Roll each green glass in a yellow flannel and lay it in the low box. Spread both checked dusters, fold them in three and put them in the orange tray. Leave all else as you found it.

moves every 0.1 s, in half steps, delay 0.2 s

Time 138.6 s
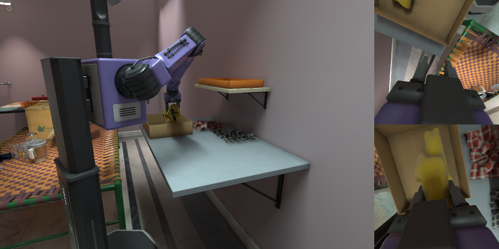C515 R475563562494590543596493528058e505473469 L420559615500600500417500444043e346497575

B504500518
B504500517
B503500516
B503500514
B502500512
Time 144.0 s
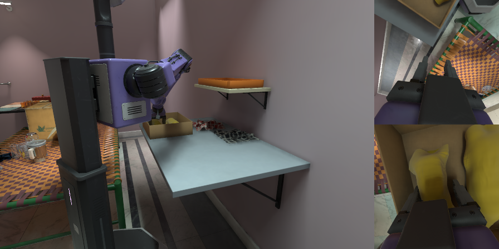C515 R448591574486591540594500533079e492490496 L405559617500600500423500436043e336497570

R508456486
R509448482500498502495
R512440477502496502500
R518434474502490502488
R529422470504484501500e562464450
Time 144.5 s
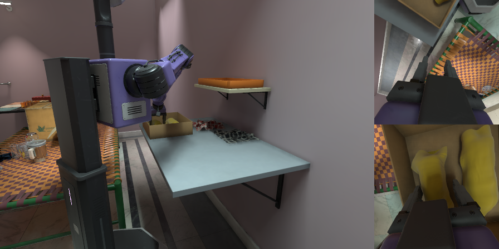C515 R449585572486591540594500533074e494485494 L405559617500600500423500436043e336497570

R539412468507480503494e582472438
R543416470507480503500
R540428474505484503500
R527456483502488502500
hold
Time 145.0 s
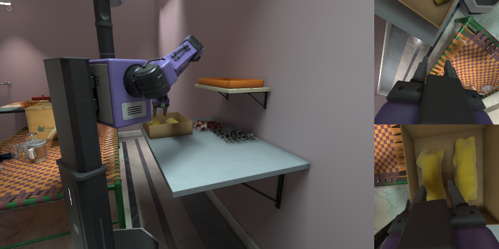C515 R456567566480589542590500543056e508476481 L406559617500600500423500436043e336497570

R504494497
hold
hold
hold
B502500495
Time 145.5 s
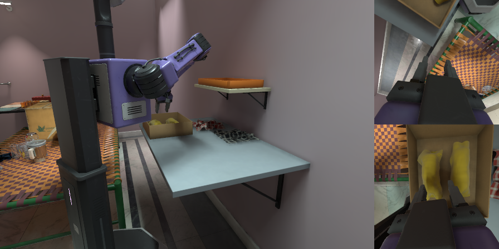C515 R458563564478588541588500547056e511476479 L405559617500600500423500436043e336497570

B509500481
B518499462
R507502503 L509502502 B524499447
B525499445
B521499455
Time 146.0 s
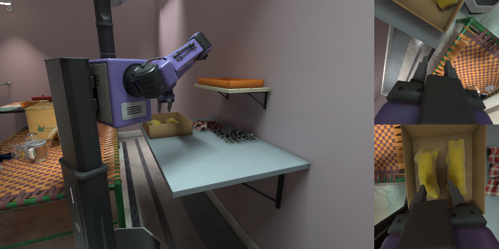C515 R468563564481588543591499541056e517476474 L418559620501600500419501441043e350497580

B513500472
L491496496
R489496498 L487496498
L492498499
hold
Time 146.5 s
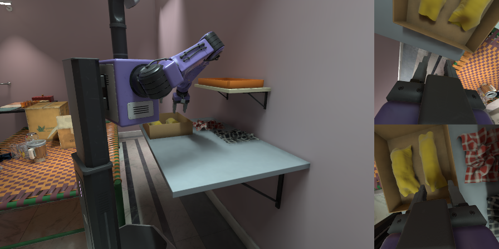C515 R486563562485588545595500531056e522476469 L443559624500600500413500451043e366497590

hold
hold
hold
hold
hold
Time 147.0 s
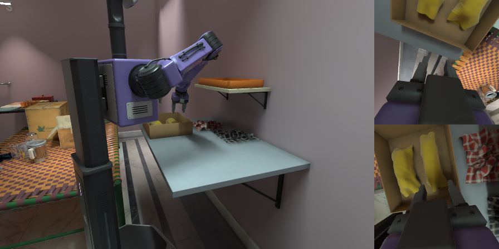C515 R485563563486588545595500531056e522476469 L442559624500600500413500450043e365497589

hold
R504500497500500500497 L504500499
R514500485502502498500 L510500498500492500500
R527500473505502495494 L522500496500484498500
R549504454511504492500 L539502493499472496500
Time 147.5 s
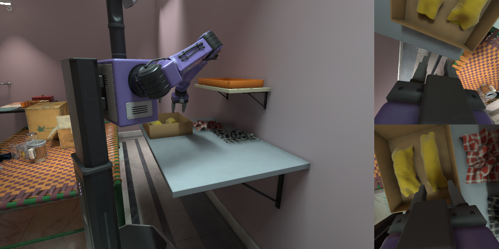C515 R485563562486588545595500531053e522476469 L442559624500600500413500450043e366497589

R566508441513506492495e514462443 L555502490499462496500
R574512438514506489500e509460441 L563504490497456496500
R575514443516508489497e505466450 L565504490497454496503
R569518457514510489500e501474463 L565508490499452494500
R563522468515512491500 L563510490499452494500
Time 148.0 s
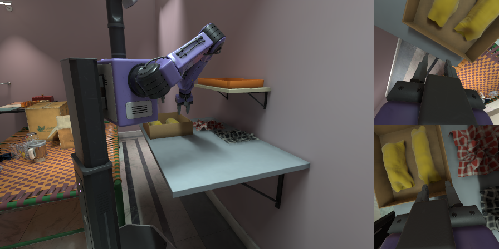C515 R496564553492585552596492527040e524469459 L451560622502600500426501432043e374492591

R561530479513514495500 L563510490499452494500
R563540486512518500500 L563512490499454494500
R564548492513520502500 L565512488499454494500
R562552497511522502500 L565512488499454494500
R555550502510520500500 L563514488497454494500
